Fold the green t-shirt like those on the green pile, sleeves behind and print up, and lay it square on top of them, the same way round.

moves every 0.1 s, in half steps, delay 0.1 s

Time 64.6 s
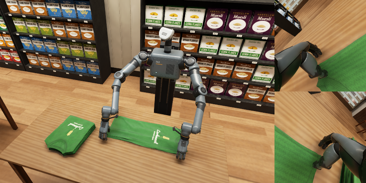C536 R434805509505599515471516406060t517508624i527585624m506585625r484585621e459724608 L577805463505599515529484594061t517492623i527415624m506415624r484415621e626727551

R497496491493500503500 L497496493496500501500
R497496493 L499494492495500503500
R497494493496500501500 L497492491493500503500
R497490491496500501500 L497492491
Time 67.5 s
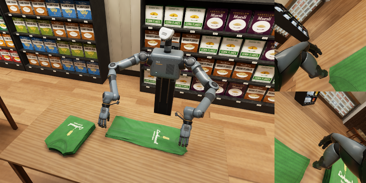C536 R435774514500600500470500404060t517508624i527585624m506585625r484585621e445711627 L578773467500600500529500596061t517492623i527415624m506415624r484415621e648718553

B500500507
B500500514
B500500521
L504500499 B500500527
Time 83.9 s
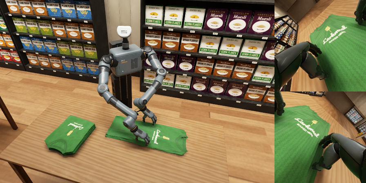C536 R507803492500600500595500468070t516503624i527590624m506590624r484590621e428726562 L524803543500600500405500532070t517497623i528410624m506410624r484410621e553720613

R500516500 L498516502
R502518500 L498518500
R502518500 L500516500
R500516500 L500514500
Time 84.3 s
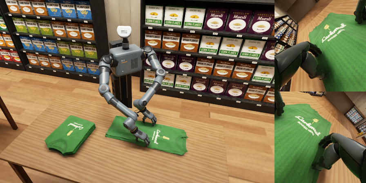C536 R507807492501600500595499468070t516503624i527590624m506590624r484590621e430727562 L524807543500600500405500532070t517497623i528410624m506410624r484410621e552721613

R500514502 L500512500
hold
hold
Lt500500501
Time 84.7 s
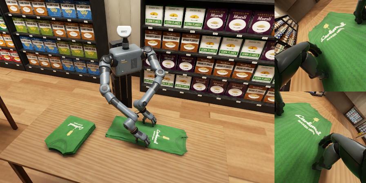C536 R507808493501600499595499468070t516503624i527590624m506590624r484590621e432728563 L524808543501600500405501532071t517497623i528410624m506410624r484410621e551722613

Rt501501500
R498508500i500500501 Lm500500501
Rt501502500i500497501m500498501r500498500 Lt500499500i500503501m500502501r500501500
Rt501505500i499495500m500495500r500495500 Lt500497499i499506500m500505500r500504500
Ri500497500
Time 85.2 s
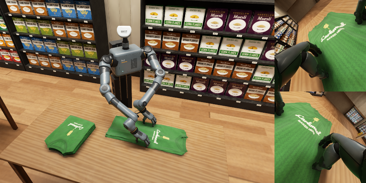C536 R507808492501600499595499468069t516504623i527589625m506589625r484589621e432728563 L524808543501600500405501532069t517496624i527411625m506410625r484411621e551722613

Rt500505500i500497500m500495500r500495500 L500508500t500496500m500505500r500504500
Rt500505500i500496500m500495500r500495500 Lt500494500i499505500m500505500r500504500
Rt500506500m500495500r500495500 Lt500493500i499506500m500505500r500505500
Ri500496500m500495500r500495500 Lm500505500r500505500
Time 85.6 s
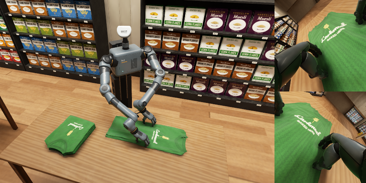C536 R507808493501600499595499468062t516506623i527585625m506583625r484582621e432728563 L524808543501600500405501532062t517494623i527415624m506416624r484416621e551722613

Rt501506500i500495500m500495500r500495500 Lt500494500i499505500m500505500r500505500
Rt501506500m500495500r500495500 Lt500494500i500505500m500505500r500505500
Ri500495500m500495500r500495500 Lt500494500i500505500m500505500r500505500
Rt500506500i500495500m500495500r500495500 Li500505500m500504500r500505500
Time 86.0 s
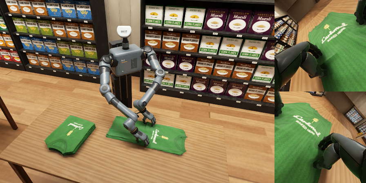C536 R507808492501600499595499468054t517510623i527582625m506578625r485576621e432728563 L524808543501600500405501532052t516489623i527420625m506421624r485422621e551722613

Ri500495500m500495500r500495500 Lt500495500i500505500m500505500r500506500
Rt500506500i500495500m500495500r500495500 Lt501495500i500505500r501506500
Ri500495500m500495500r500495500 Lt501495500i500505500m500504500r501506500
Rt500505500i500495500m500494500r500495500 Lt500495500i500505500m500504500r501506500
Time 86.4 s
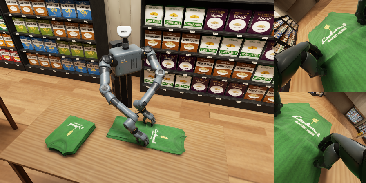C536 R507808493501600499595499468045t516513623i526577625m506573625r485570621e432728563 L524808543501600500405501532045t516486623i526424625m506425624r485429621e551722613

Rt500506500i499495500m500494500r500495500 L502508500500498500500t500495500i500505500m500504500r501506500
Ri499495500m500494500r500495500 Lt500495500i500505500m500504500r501506500
Rt501506500i499494500m500494500r500495500 Lt501495500i500505500m500504500r501506500
Rt501506500i499494500m500494500r500495500 Lt501495500i500505500m500504500r501506499
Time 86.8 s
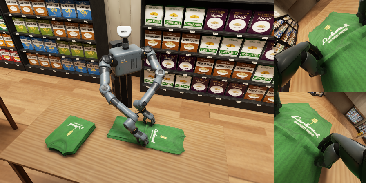C536 R507808493501600499595499468036t516517623i526572625m506567625r486564621e432728563 L524808543500600499405501531038t516483623i526428625m506430624r486437621e551722613

Rt501506500i499494500m500494499r500495500 Lt500494500i500505500m500504500r501506499
Rt500506500i499494500m500493499r500495500 Li499505500m500504500r501506500
Rt500506500i499494500m500494500r500495500 Lt500494500i499506500m500504500
Rt500507500i499493500m500495500r500495500 Lt501494500i499506500m500504500r500505500
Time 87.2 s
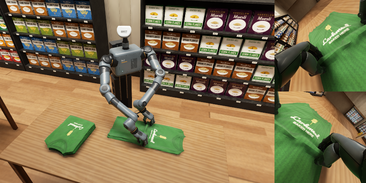C536 R507808493501600499595499468025t516521624i525565625m506560625r486558621e432728563 L524808543500600499405501531030t516480624i525433625m506434624r487444621e551722613

Rt501507500i499493500m500495500r500494500 Lt501493500i499507499m500504500r501506500
Rt501507500i499493500m500494500r500494500 Lt501493500i499507499m500504500r501506500
Rt501507500i499492499m500494500r501494500 Lt500493500i499507500m500504501r500505500
Rt500508500i499491499m500494500 Lt500493500m500504500
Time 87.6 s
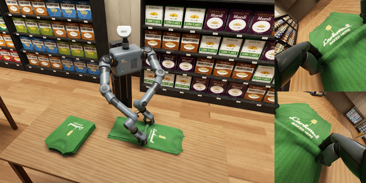C536 R507808493501600499595499468014t517526624i525559626m506554625r487551621e432728563 L524808543500600499405501531020t517475624i525439625m506438624r487450621e551722613

Rt500504499i499491499m500493499 Lt500492500i499506500m500505500
Ri499492498 Lt500497499i499508499m500506500
Rt502518495i499490496m500494496 Li499508499
Rt504533489i499485493m500491494 Li499508498m500506499
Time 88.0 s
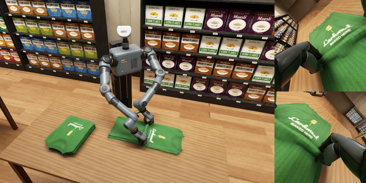C536 R507808493501600499595499468008t516525624i524550625m506550626r487548621e432728563 L524808543500600499405500531013t516473624i524445626m506443625r487452621e551722613

Rt506546480i498480489m500488493r500499500 Li499507498m500506499
Ri498480489 Lm500506500
Rt506544479i498479488m500488493 Lm500506500
Ri498477488m500487493 Lt501491499m500502499
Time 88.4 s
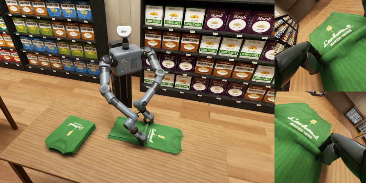C536 R507808493500600499595499468003t516531624i524551625m506550625r487548621e432728563 L524808543500600499405501531009t516474624i524450625m506449625r487452621e551722613

Ri498476488 Lt503476493i499511495m500505496
Lt505462485i498519491m500509494
Rm500486493 Lt506458481i498523489m500511494
Rt506542479 Lt506460481
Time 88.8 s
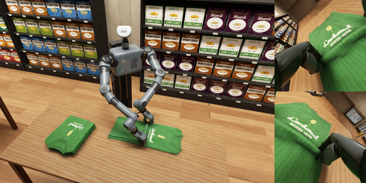C536 R507808493501600499595499468003t516531624i524551625m506550625r487547621e432728563 L523808543500600499405501531004t516470623i524451624m506449624r487452621e551722613

Ri498475487 Lt506459481i498523488m500513494
Rt506543479m500486492 Lt506458480i498523488m500514493
hold
Lt507457480m500515493
hold
hold
Lm500515492
Lt507456479
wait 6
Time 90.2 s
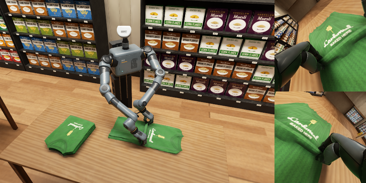C536 R507808493501600499595499468003t516531624i524551625m506550625r487547621e432728563 L524808543500600499405501531003t516470624i524452624m506450626r487452621e551722613

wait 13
R500502498 L502500498
R502492498 L504492499
R504480499 L506482499e513496504
R504470499 L504472499
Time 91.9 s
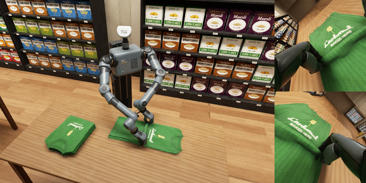C536 R507807492500600500595500468003t516531624i524551625m506550625r487547621e431728563 L524807543501600500405501531003t516470624i524452624m506450626r487452621e551722613

R504464501 L504466501
R504462501 L504462501
R504462499 L504460499
R505460497 L507460497
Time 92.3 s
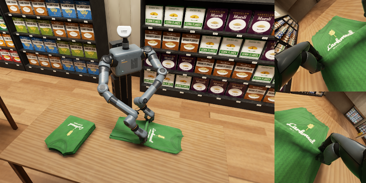C536 R508799492500600500595500468003t516531624i524551625m506550625r487547621e428725561 L525799543500600499405501531003t516470624i524452624m506449626r487452621e555719614

R509458497e492478490 L507458497
R509456497 L506456499
R508456499 L508458499
R507456497 L509458497
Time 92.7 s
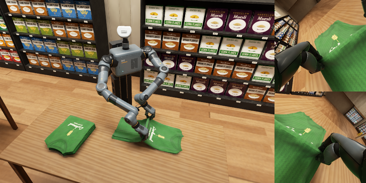C536 R510790492500600500595500468003t516531624i524551625m506550625r487547621e426721559 L526790542500600499405501531003t516470624i524452624m506449626r487452621e558714613

R507458497 L509458497
R509458497 L508460499
R511460498 L511460498
R509464497 L508464499
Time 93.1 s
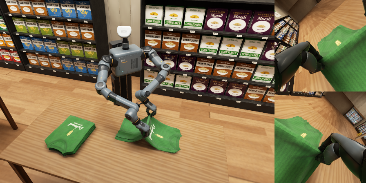C536 R512780491500600500595500468003t516531624i524551625m506550625r487547621e425717558 L528780541500600499405501531003t516470624i524452624m506449626r487452621e561709614

R507466497 L508468499
R507470497 L507470497
R507476497 L507474497
R507480497 L506480499
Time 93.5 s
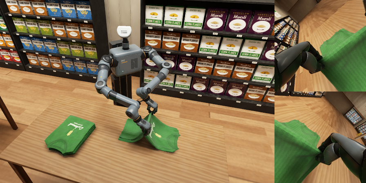C536 R513774490500600500595500468003t516531624i524551625m506550625r487547621e426714557 L530773541500600499405501531003t516470624i524452624m506449626r487452621e564705614

R504486499 L504488501500502500500
hold
hold
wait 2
R500492500 L500490500
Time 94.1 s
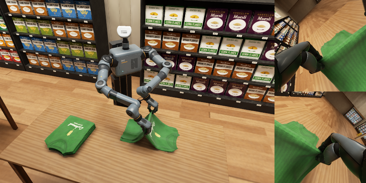C536 R514771490500600500595500468003t516531624i524551625m506550625r487547621e426713557 L531771541500600499405501532003t516470624i524452624m506449626r487452621e565704614

R500482502 L500482500e504500503
R500476502 L500478502
R500476502 L500478502
R500474500 L500474500
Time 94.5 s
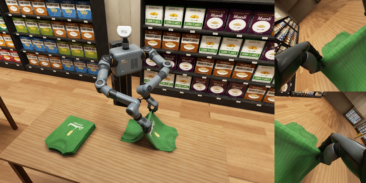C536 R514768490500600500595500468003t516531624i524551625m506550625r487547621e426712557 L531768541500600500405500532003t516470624i524452624m506449626r487452621e565703615

R500472500e494482497 L500470500
R500470500 L500470502
R500468502 L500468502
R500464502 L500466502
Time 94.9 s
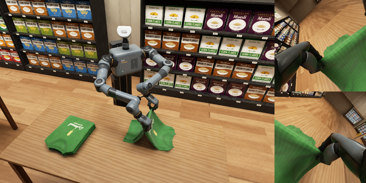C536 R514762490500600500595500468003t516531624i524551625m506550625r487547621e425709556 L531762541500600499405501532003t516470624i524452624m506449626r487452621e566700615

R500462500 L500464500
R500462500 L500462500
R500462502 L500460502
R500460502e498492500 L500460502e502472500
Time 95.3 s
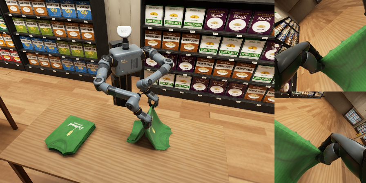C536 R514755490500600500595500468003t516531624i524551625m506550625r487547621e424706555 L531754541500600499405501532003t516470624i524452624m506449626r487452621e566697615

R500458502e498480498 L500460502e498462502
R500458502 L500458500e498462500
R500454500 L500456500e500464502
R500456502 L500456502e496462499
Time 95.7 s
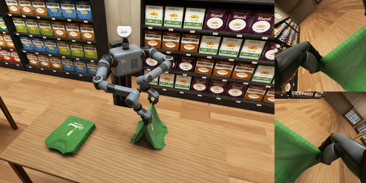C536 R514746490500600499595500468003t516531624i524551625m506550625r487547621e423702555 L531746541500600499405501532003t516470624i524452624m506449626r487452621e567689615

R500456500 L500456502e499462504
R500458502 L500458502e497464504
R500454500 L500456500e493460503
R500454500 L500456500e495462505
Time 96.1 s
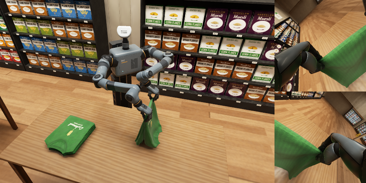C536 R514736490500600500595500468003t516531624i524551625m506550625r487547621e424698555 L531736541500600499405501532003t516470624i524452624m506449626r487452621e566681616

R500456502 L500456502e495466505
R500458502 L500456502e495464507
R500458502 L500458502e493468505
R500458502 L500460502
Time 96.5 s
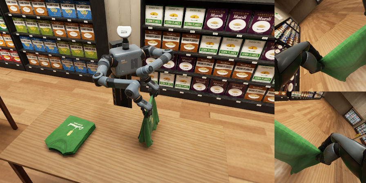C536 R514727490500600500595500468003t516531624i524551625m506550625r487547621e425694554 L531727541500600499405501532003t516470624i524452624m506449626r487452621e565673617

R500460500 L500460500e493472505
R500464500 L500462500e491466506
R500464502 L500464502e493472507
R500464502 L500464502e495480505
